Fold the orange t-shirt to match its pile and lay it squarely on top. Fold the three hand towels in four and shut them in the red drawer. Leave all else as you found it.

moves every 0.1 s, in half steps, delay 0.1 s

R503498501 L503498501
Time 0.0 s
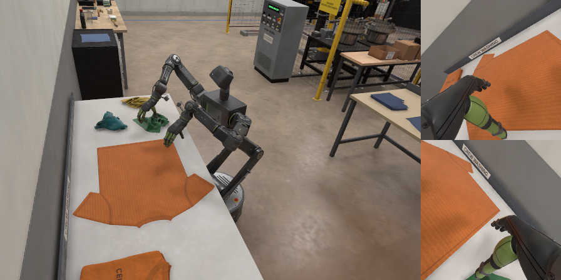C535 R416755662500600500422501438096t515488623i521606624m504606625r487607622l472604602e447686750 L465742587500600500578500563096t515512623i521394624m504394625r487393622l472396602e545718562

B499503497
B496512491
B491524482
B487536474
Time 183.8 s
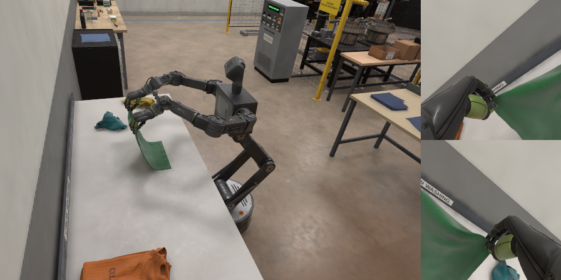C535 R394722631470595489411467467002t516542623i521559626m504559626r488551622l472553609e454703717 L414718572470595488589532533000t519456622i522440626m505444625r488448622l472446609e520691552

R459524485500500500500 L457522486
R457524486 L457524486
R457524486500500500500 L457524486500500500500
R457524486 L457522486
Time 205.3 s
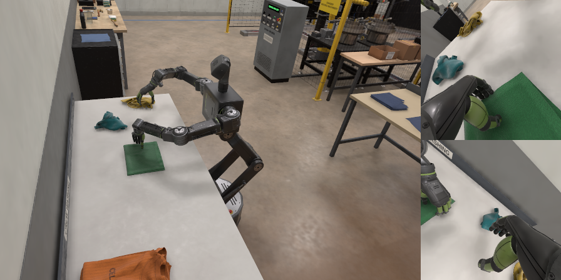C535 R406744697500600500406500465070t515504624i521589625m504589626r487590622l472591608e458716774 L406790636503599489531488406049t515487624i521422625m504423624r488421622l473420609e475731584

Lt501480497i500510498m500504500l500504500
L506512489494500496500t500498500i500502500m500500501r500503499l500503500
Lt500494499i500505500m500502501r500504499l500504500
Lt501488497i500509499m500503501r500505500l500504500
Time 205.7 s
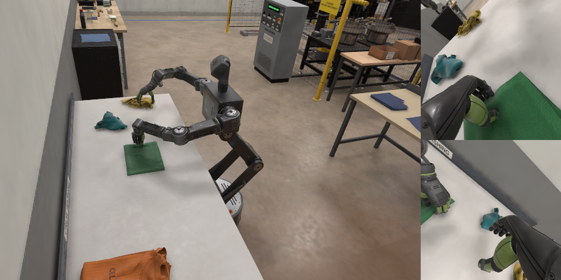C535 R405745697500600500406500465070t515504624i521589625m504589626r487590622l472591608e458716774 L406791635504599487531486406031t516473623i521428624m504427623r488427622l473426609e474731584

L507510490495500498500t501483496i500511499m500504501
Lt501486496i500509499m500504501r500504500l500504500
L505508491t501491497i500507498m500503501r500505500l500505500
L505508491495500498500t501493498i500508498m500503501l500505500
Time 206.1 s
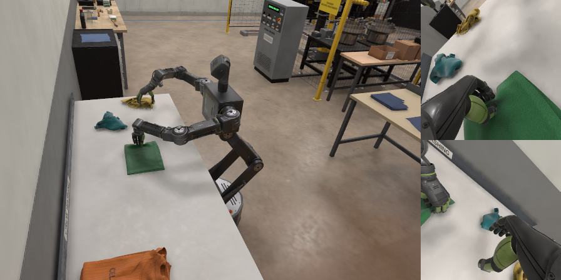C535 R406745697500600500406500465070t515504624i521589625m504589626r487590622l472591608e458716774 L406791635504599486531485406012t516461620i521435624m504433622r488432622l473430609e474730584

Lr500504500
L506508493t501493498m500502501l500502500
L507510490t501491497i500508498m500503500r500502500l500502500
L507510490497498497500i500509498r500502500
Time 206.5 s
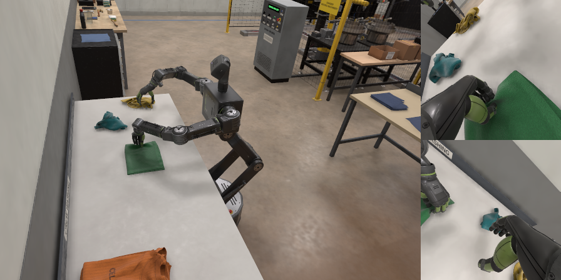C535 R406745697500600500406500465070t515504624i521589625m504589626r487590622l472591608e459716774 L406791634505599484530483406009t516460620i521437624m504435623r488436622l473435609e474730584

L507510490t501491497m500503500r500502500l500502500
L505510491495500498500t501490497r500502500
L507510490i499509497m500503500r500502500
L507510490m500503500l500501500
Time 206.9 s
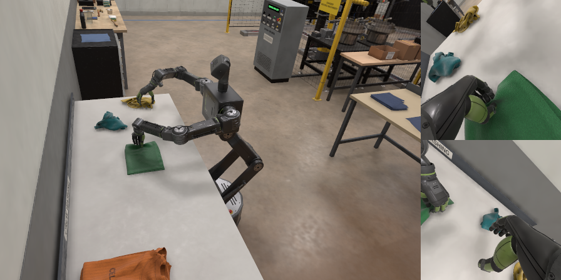C535 R406744697500600500406500465070t515504624i521589625m504589626r487590622l472591608e458716774 L407791634505598483531482407008t516460621i521437624m504436623r488438622l473437609e474730584

L506510489497500497500i500510497
Lt502490496m500504500r500502500l500501500
L505510491
L505510491496500500500t502489496l500501500
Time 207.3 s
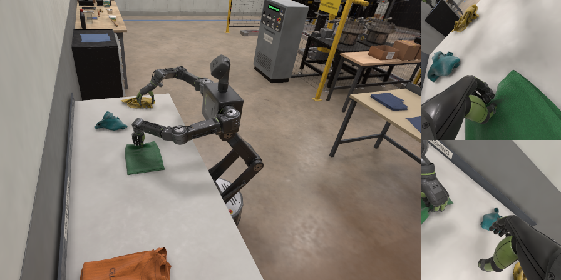C535 R406745697500600500406500465070t515504624i521589625m504589626r487590622l472591608e458716774 L407791633506598482530481407007t515460621i521438624m505438623r488439622l472438609e474729584

Li499510497
hold
Li499511497m500503500r500501499l500501500
Lt502488496
Lm500503500r500501500
Lm500504500r500501500l500501500
Lt502487495r500502500
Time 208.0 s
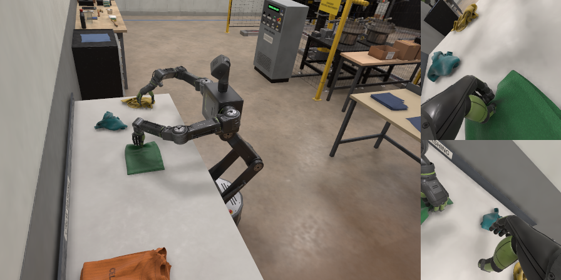C535 R406744697500600500406500465070t515504624i521589625m504589626r487590622l472591608e458716774 L407791633505598481531480407006t515460621i520439625m505439624r488441622l472440609e474729584

Li500511496m500504499
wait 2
L507504490502500499500
L508496488506500499500
L507486486510500502500i500511497
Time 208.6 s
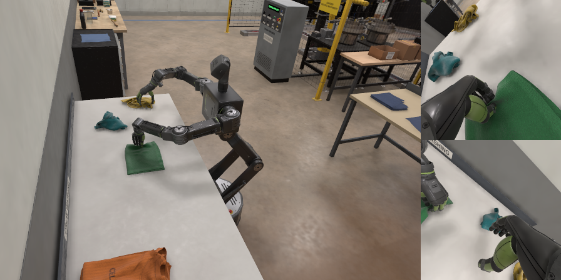C535 R405745697500600500406500465070t515504624i521589625m504589626r487590622l472591608e458716774 L407790632505598482530482407006t515460621i521439625m505439624r488442622l472440609e474729583

L507474486513500505500l500501500
L509468485515500504500i499512496r500501500
R504496500 L509468485514500502500t502487495i499512496m500505498
L509468485512500503500l500501500
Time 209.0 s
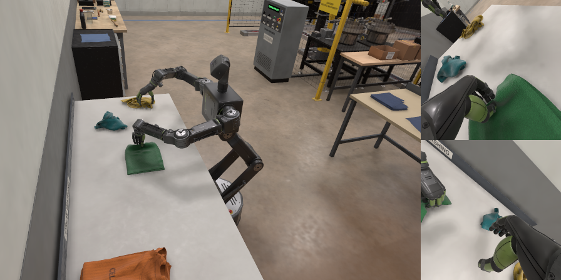C535 R405744697500600500406500465070t515504624i521589625m504589626r487590622l472591608e459716774 L408786629502600492531491405005t515459621i521439625m505438624r488442622l472441609e477730576

L508470483512500503500r500501500
L507470482512500503500t502487495
L509472481512500503500r500501500
L508478483510500502500e511494480
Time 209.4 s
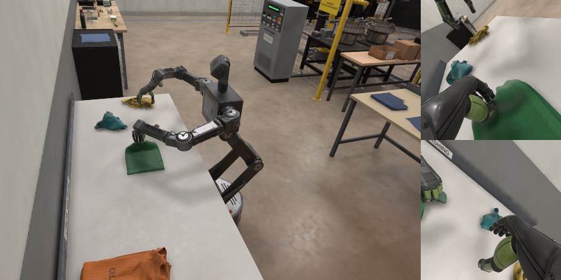C535 R405744697500600500406500465070t515504624i521589625m504589626r487590622l472591608e459716774 L409780627500600500531500405005t515458621i521439625m504438624r488443622l472442609e481730570

L508482488507500501500
L504488494
Lm500506498
hold
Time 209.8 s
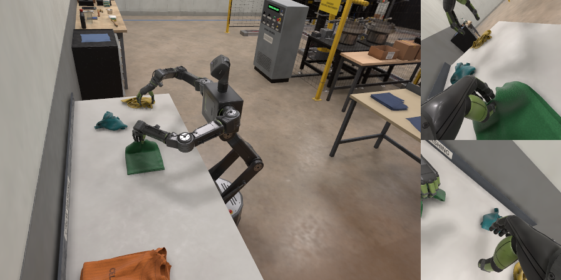C535 R406744697500600500406500465070t515504624i521589625m504589626r487590622l472591608e459716774 L410777625499600505531505405004t515458621i521439626m504438624r488443622l472442609e483729567

hold
Lt502487495i499513495r500501500
hold
L505490491503500503500
L506480484508500503500
L509470476515500504500
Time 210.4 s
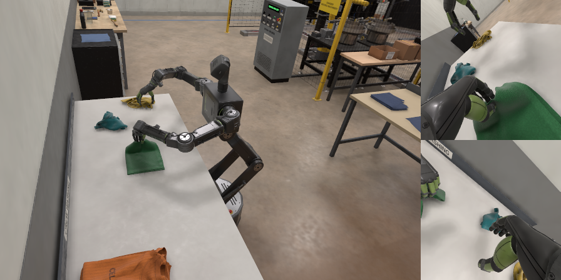C535 R405744698500600500406500465070t515504624i521589625m504589626r487590622l472591608e459716774 L410776624498600506531506405004t515458621i520439625m504439625r488444622l472442609e483729566

L512466468519500505500
L514468461520500506500l500501500
L514474461520500506500
L515484459522500506500
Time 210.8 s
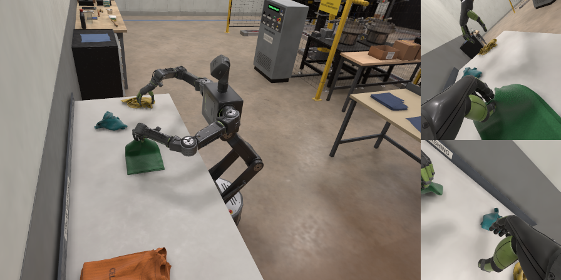C535 R406744697500600500406500465070t515504624i521589625m504589626r487590622l472591608e459716774 L412770618494598518530519407004t515458621i520439625m504439625r488444622l472442609e489731560

L517488453522500506500
L518492451522500506500
L518494453521500508500
L518498453520500506500e531518480
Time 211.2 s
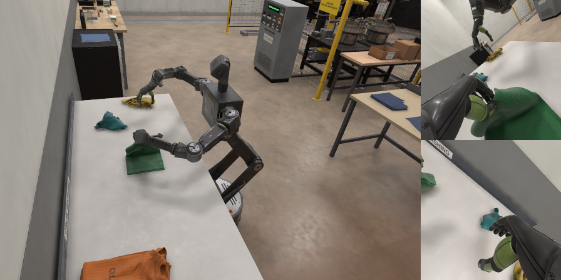C535 R406744697500600500406500465070t515504624i521589625m504589626r487590622l472591608e459716774 L415767610489594533529535411004t515457621i520439625m504439625r488444622l472443609e496736554

L517502453519500505500
L514510452518500505500
L515520454518500505500
L516526456518500505500
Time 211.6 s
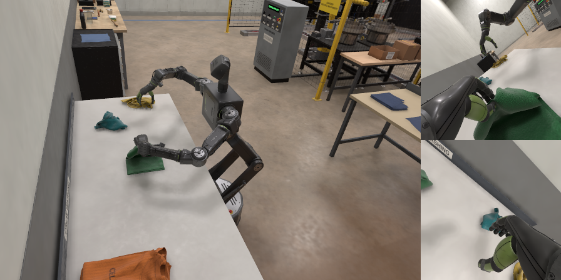C535 R406744697500600500406500465070t515504624i521589625m504589626r487590622l472591608e459716774 L418768600485587546527549417004t515457621i520439625m504439625r488444622l472443609e502741550

L515530459517500504500
L514530463512500503500
L513530466510500502500
L511532467508500503500
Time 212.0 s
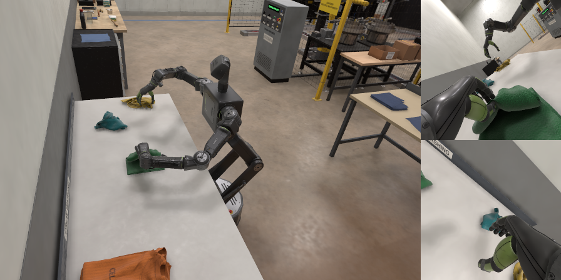C535 R406744697500600500406500465070t515504624i521589625m504589626r487590622l472591608e459716774 L421774592482581556525559423003t515457621i520439625m504439625r488444622l472443609e506746551

L510536469508500503500
L509532476
L508524483503500501500
L505512491
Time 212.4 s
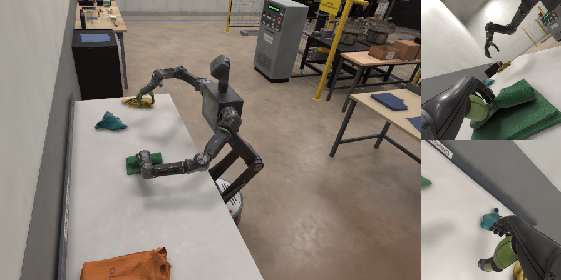C535 R406744697500600500406500465070t515504624i521589625m504589626r487590622l472591608e459716774 L423780586480577560524563427003t515457621i520439625m504439625r488444622l472443609e506750552

hold
L502498499500500500500
hold
hold
hold
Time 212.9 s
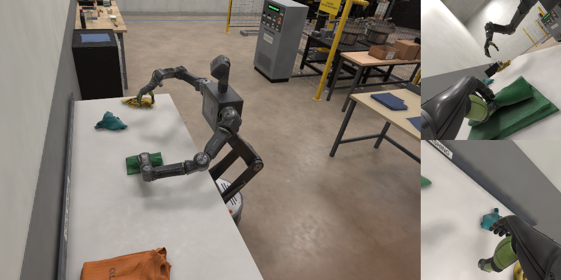C535 R406744697500600500406500465070t515504624i521589625m504589626r487590622l472591608e459716774 L423783584480577561524564427003t515457621i520439625m504439625r488444622l472443609e506750553

hold
Li500513496m500506498
L504496498t502491497i500511497m500505499l500499500
Lt500502501i500504499m500501500r500496500l500495500
Lt500510503i500499500m500498500r500493499l500492500
L503498497t499512503i500498500r500493500l500493500
Lt500511502i501497500m500498500
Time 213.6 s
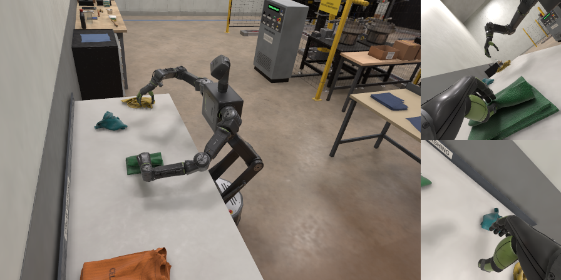C535 R406744697500600500406500465070t515504624i521589625m504589626r487590622l472591608e459716774 L423783584480577561524564427010t515464623i521439626m504438625r488439621l472437609e506750553

Lt500505501r500498500
Lt500501500i500499500
Lt500502500i500497500m500497500r500497500l500497500
Lr500497500
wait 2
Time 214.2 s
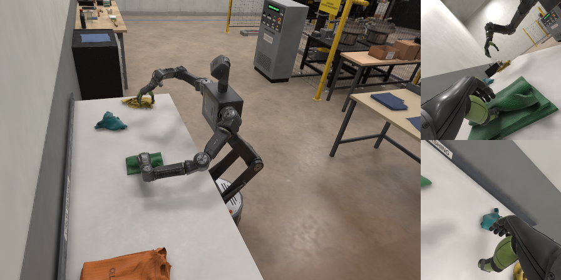C535 R406744697500600500406500465070t515504624i521589625m504589626r487590622l472591608e459716774 L423783584480577561524564427021t515472625i521435626m504435625r488435622l472433609e506750553

Lt500502500i500497500m500497500r500498500l500497500
L502496499t500503500r500497500l500496500
Lm500497500
hold
L504498498t500502500i500498500m500498500r500498500l500498500
L507496490497500499500t500502500i500497500m500498500r500498500e499488494
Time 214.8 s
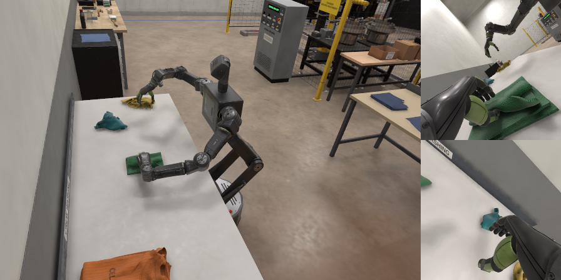C535 R406744697500600500406500465070t515504624i521589625m504589626r487590622l472591608e459716774 L423783584480577561524564427029t515475625i521431626m504431625r487430622l472428609e506750553

L511496480492500497500t500502500m500498500r500498500
L511492475486500498500t500505500i500495500m500496500r500495500l500496500
L510488478481500495500t500503500i500498500m500498500r500497500l500498500
L506480489477500493500t500506500i500495500m500495500r500495500l500494500
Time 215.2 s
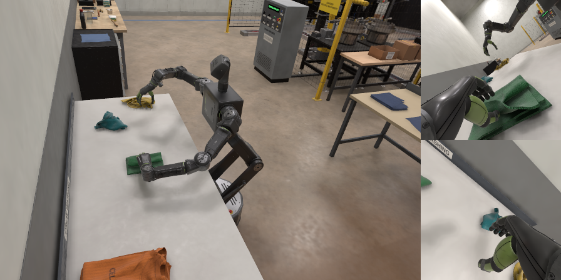C535 R406744697500600500406500465070t515504624i521589625m504589626r487590622l472591608e459716774 L425782580481580556525559424035t515478625i521428626m504428625r487427622l472426609e507747551

L503474501474500492500t500502500i500498500m500498500r500498500l500498500
L500470509470500491500t500506500i500494500m500494500r500495500l501495500
L497466512470500491500t501502500i500498500m500498500r500498500l500498500
L498466514472500491500t501506500i500494500m500494500r500494500l500494500
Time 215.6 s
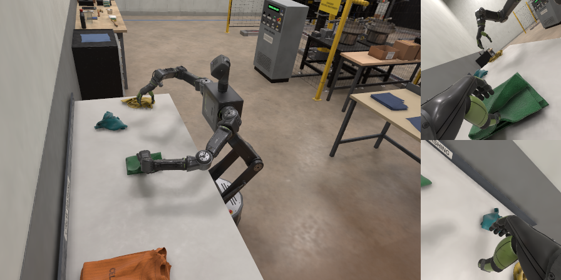C535 R406744697500600500406500465070t515504624i521589625m504589626r487590622l472591608e459716774 L425778579487591540528542414044t514483625i521423626m504423625r487423622l472421609e508741547

L498470514472500491500t500502500i500498500m500498500r500498500l500498500
L496472517470500491500t500506500i500495500m500495500r500495500l501497500
L495474519470500491500t500503500i500498500m500497500r500497500l500498500e477458503
L497476523470500491500t500505500i500495500m500495500r500495500l500497500
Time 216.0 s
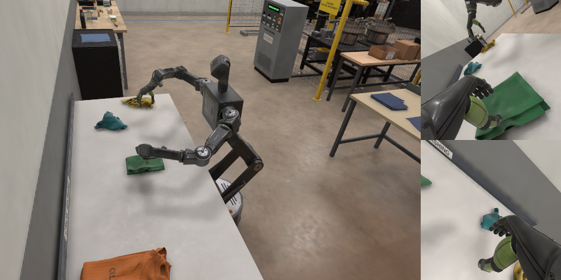C535 R406744697500600500406500465070t515504624i521589625m504589626r487590622l472591608e459716774 L424772581494598519531520407054t515488625i521418626m504419625r487418622l473417609e505733546

L496478526473500492500l500496500
L494480527473500492500t500505500i500496500m500496500r500496500
L494482527470500491500i500497500m500496500r500496500
L495484524475500493500t500503500i500497500l500499500
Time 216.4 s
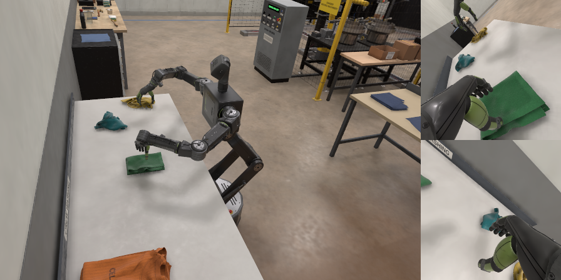C535 R406744697500600500406500465070t515504624i521589625m504589626r487590622l472591608e459716774 L423768585500600500532501405063t515492625i521414626m504414625r487414622l472412609e500726548

L497488519482500495500l500499500
L502494510490500498500l500498499
hold
L504498498
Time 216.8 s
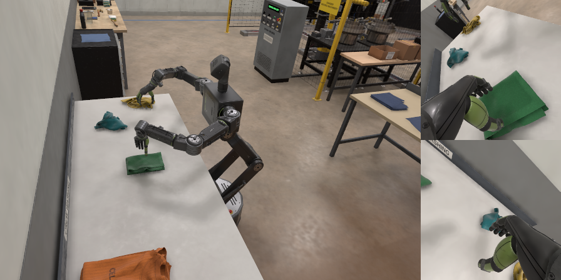C535 R405744697500600500406500465070t515504624i521589625m504589626r487590622l472591608e459716774 L422766589505598483531483407070t515495625i522411626m504411625r487410622l472410609e494721552

hold
Ll499496499
R497500493 L498494496500496500500
R492502486 L494490492502490499500
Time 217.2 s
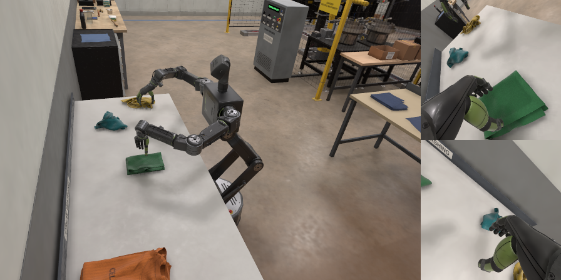C535 R406744697500600500406500465070t515504624i521589625m504589626r487590622l472591608e459716774 L422766589505598483531483407070t515495625i522411626m504411625r487410622l473412609e495721551

R485502476 L488486488503480501500
R477504468 L484482483503472503500
R476506465 L482480479503470503500
R476506465 L484480479503470503500
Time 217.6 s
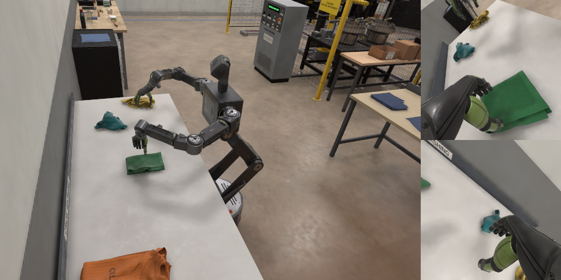C535 R402745693500600500406500465070t515504624i521589625m504589626r487590622l472591608e454717770 L419763587507599486544484411070t515495625i522411626m504411625r487410622l472408608e495720551

R476504465e470500467 L485480480503470503500e506486493
R475504467e473498468 L485480480502470504500e506484493
R475504467 L485482480502470504500
R477504468 L486484482503470503500
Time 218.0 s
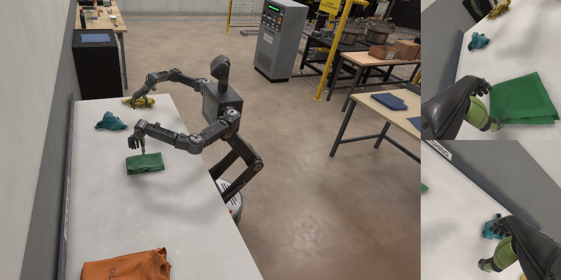C535 R396747685500600500406500465070t515504624i521589625m504589626r487590622l472591608e448718763 L415759583508599489563487423070t515495625i522411626m504411625r487410622l472408608e496718550

R477504467 L486486482503470503500
R476504469 L487488481503470503500
R478504470 L487490481503470503500
R478504470t500501500i500499500m500499500r500498500l500499500 L488490483502470504500t500499500i499501500m500501500r500501500l500501500
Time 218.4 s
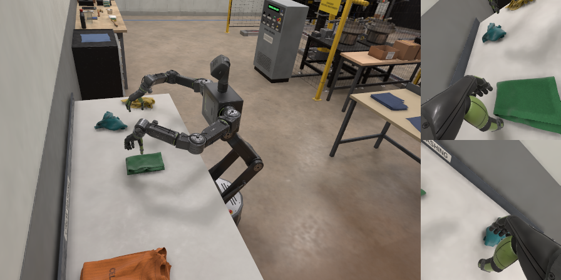C535 R390749678500600500406500465070t515504624i521589625m504589626r487590622l472591608e443719756 L412757579508599494579490439070t515495625i522411626m504411625r487410622l472408608e498716548

R476504471t500505500i500498500 L489490485501470502500t500497500
R477504473t500503500m500498500r500498500l500498501 L489492485501470502500t500500499i500501500m500502500r500502500l500502501
R479502472t500504500i500498500 L490492482500470504500t500497500i500502500r500502500
R479502472t500501500i500498500m500498500r500498500l500498501 L491492484500470504500t500499500i500501500m500502500r500502500l500503501e505490496
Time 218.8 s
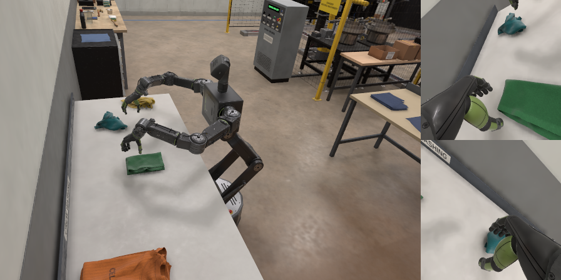C535 R385750672500600500406500465065t515508624i521588625m504588626r487588622l472590609e439719749 L409755575507600497591492459067t515494625i521411626m504412625r487411622l472410609e499715548

R479502472t500504500 L491494484502470504500t500495500i500502500r500502500e502486499
R477502473t500501500i500498500m500498500r500498500 L491494484502470504500t500499500m500502500r500502500l500501500e500488500
R478502475t500504500i500498500r500498500l500498500e486496467 L491494484499470503500t500496500i500502500r500503500l500501500e498494501
R481502476t500501500i500498500m500497500r500498500l500499500 L492494486499470503500t500498500m500502500
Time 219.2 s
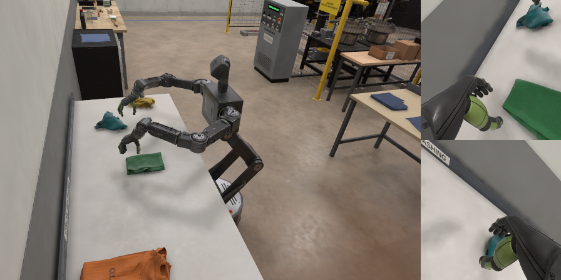C535 R380751666500600500406500465061t515510624i521586625m504586626r487586622l472588610e436720742 L406754572505600499598495480062t515491624i521413626m504414625r487414622l472413610e500713547

R480500474t500504500i500498500m500499500r500497500l500498499 L492494486500470504500t500497500m500501500r500502500l500502500
R480504474500500500500t500501500i500498500m500498500 L492496486500470504500t500490500i500505500m500503500r500503500l500503500
R481502476t500504500i500498500r500498500l500498500 L492494486500470504500t500499500i500504500m500503500
R479502477t500501500i500498500m500497500r500498500l500497500 L494496487499470503500t500499500i500501500m500501500r500503500l500502500
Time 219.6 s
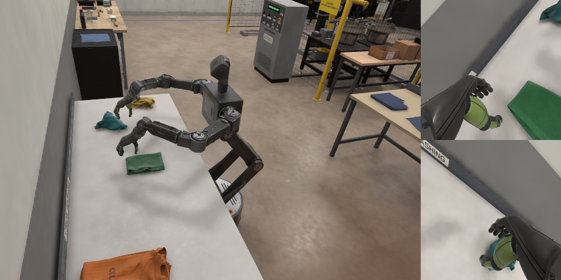C535 R375752660500600500406500465056t515513624i521583625m504584626r487583622l472585609e434719736 L404754568503600499600497503056t515487625i521416626m504416625r487417622l472415610e500712547

R480500478t500503500i500498500m500499500r500498500 L494496487501470502500t500495499i500503499m500504499
R481500478t499500500i500498500m500497500r500498500 L494496487501470502500t500501500i500503500m500503500r500502500l500502500
R486500482t500503500i500498500m500499500r500498500 L497498488499474503500t500498500i500502500m500502500
R490500487t500499500m500497500 L499498492499480503500t500503500i500501500m500501500
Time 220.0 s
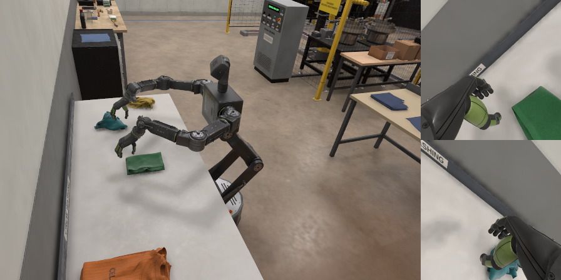C535 R370753655500600500406500465051t515515624i521581625m504582626r487581622l472582609e432719729 L402753565501600500597499526048t515482624i521420625m504420625r487420622l472418610e498711548

R495500493 L501496497501490502500
hold
R503498501 L503498501
hold
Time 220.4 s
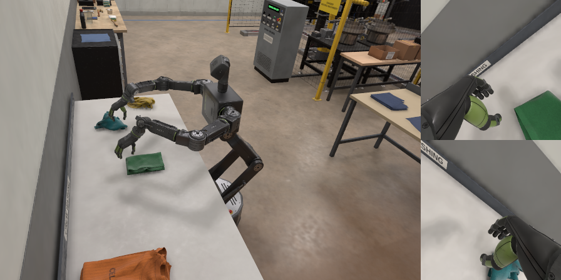C535 R369753653500600500406500465050t515515624i521580625m504579626r487580622l472582609e432719726 L401753564500600500594500535049t515485624i521421625m504421625r487420622l472419610e498711548

hold
hold
hold
R501498502
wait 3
B500496500
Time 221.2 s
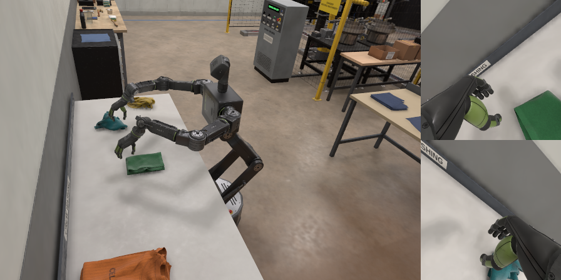C535 R368753653500600500406500465050t515514624i521580625m504579626r487580622l472582609e432719726 L401753564500600500594500534049t515485624i521421625m504421625r487420622l472419610e498711548

B500489500
B501480500
B501471500
B501462500
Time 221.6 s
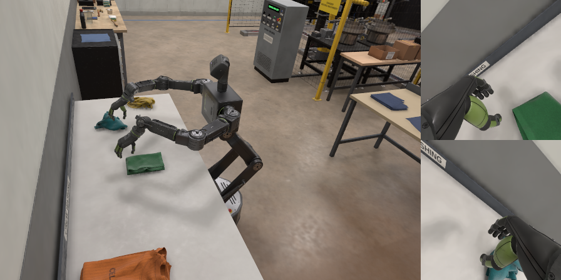C535 R367753656500600501406500465050t515514624i521580625m504579626r487580622l472582609e430719730 L400753567500600501594500534049t515485624i521421625m504421625r487420622l472419610e496711553

B501455500
L502496504 B501449500
B501443501
B502439501
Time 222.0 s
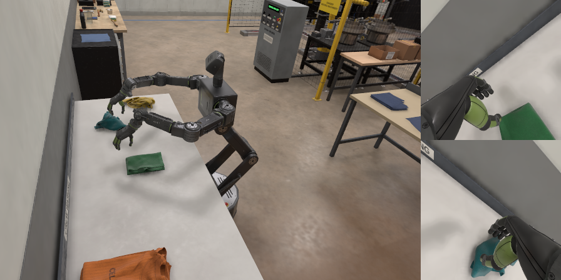C535 R360753675500600500406500465050t515514624i521580625m504579626r487580622l472582609e423719748 L393753585500600500594500534049t515485624i521421625m504421625r487420622l472419610e489711570

B502436500
B501435500
B501434500
B502436501
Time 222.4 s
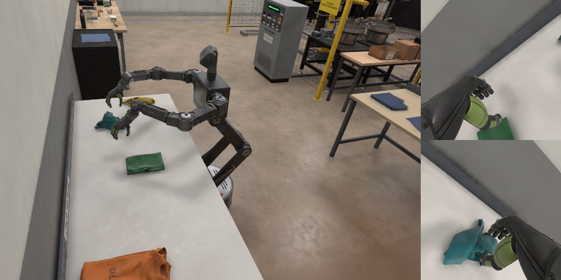C535 R350753700500600500406500465050t515514624i521580625m504579626r487580622l472582609e413719773 L383753610500600500594500534049t515485624i521421625m504421625r487420622l472419610e479711595

B502440501
B501443500
B501447500
B501453500
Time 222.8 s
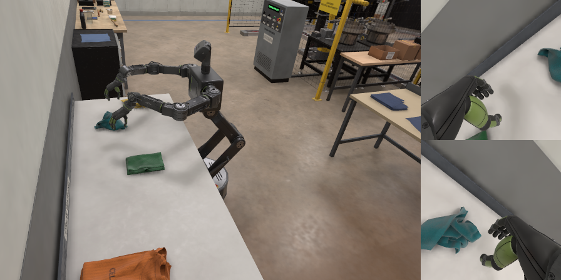C535 R340753724500600500406500465050t515514624i521580625m504579626r487580622l472582609e403719797 L373753635500600500594500535049t515485624i521421625m504421625r487420622l472419610e470711620

B501461500
B501470500
B501478500
B500487500
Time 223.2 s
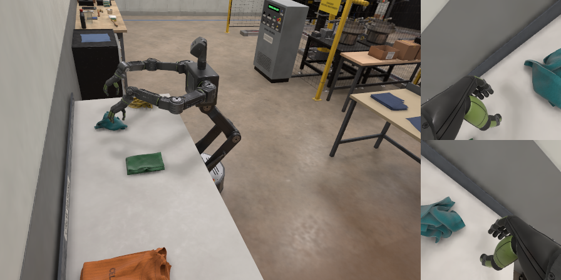C535 R334753741500600500406500465050t515514624i521580625m504579626r487580622l472582609e397719814 L367753652500600500594500535049t515485624i521421625m504421625r487420622l472419610e464711636

hold
hold
hold
hold
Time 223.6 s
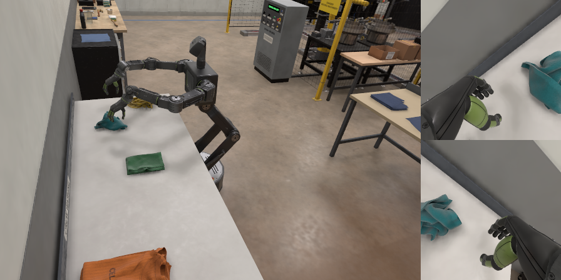C535 R333753743500600500406500465050t515514624i521580625m504579626r487580622l472582609e396719817 L366753654500600500594500535049t515485624i521421625m504421625r487420622l472419610e463711639

hold
hold
hold
hold
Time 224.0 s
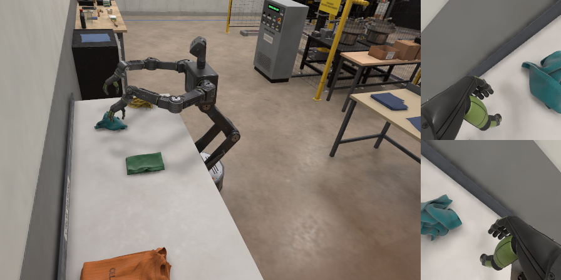C535 R333753743500600500406500465050t515514624i521580625m504579626r487580622l472582609e396719817 L366753654500600500594500535049t515485624i521421625m504421625r487420622l472419610e462711639

hold
B504505500
B513515500
B524526499
